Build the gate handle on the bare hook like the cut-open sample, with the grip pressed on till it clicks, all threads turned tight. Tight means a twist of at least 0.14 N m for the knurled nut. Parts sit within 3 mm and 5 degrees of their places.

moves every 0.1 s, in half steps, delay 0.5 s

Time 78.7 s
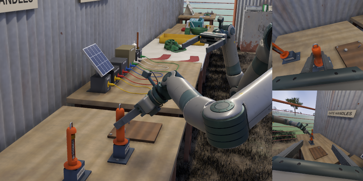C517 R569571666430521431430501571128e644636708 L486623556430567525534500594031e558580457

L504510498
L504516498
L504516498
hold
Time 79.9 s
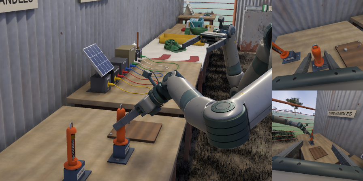C517 R570571666430521431430501571128e644636707 L487623556430566525534500594059e558581457

L560458478e518476471
L579444473e524468463
L591436467
L591436467
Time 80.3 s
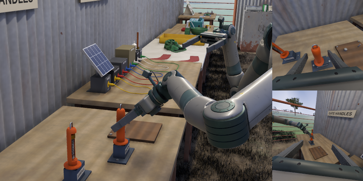C517 R570571666430521431430501571128e644636707 L487623555430567525534501594090e558581457

L584440469
L565454477
L545468484
L525482491
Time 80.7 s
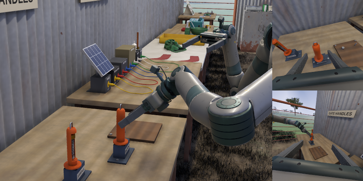C517 R570571666431521431430501571128e645636707 L495618552430566525534501594090e561577453

hold
hold
hold
hold
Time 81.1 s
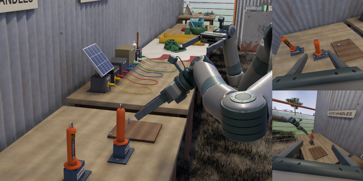C517 R570571666430521431430501571128e645636707 L508608548430566526534500594090e565572447

hold
hold
hold
hold
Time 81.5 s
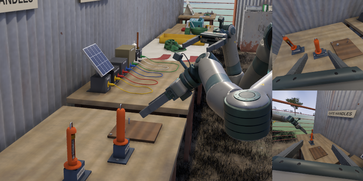C517 R570571666430521431430501571128e644636707 L511606546430567525534500594090e566570445

hold
hold
hold
hold
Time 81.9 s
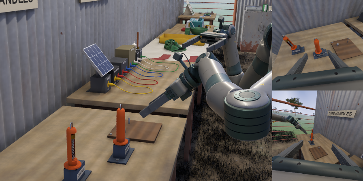C517 R570571666430521431430501571128e644636707 L511606546430567525534500594090e566570445

hold
hold
hold
hold
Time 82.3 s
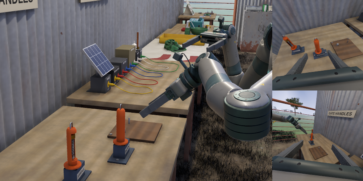C517 R570571666430521431430501571128e644636707 L511606546430567525534501594090e566570445

done
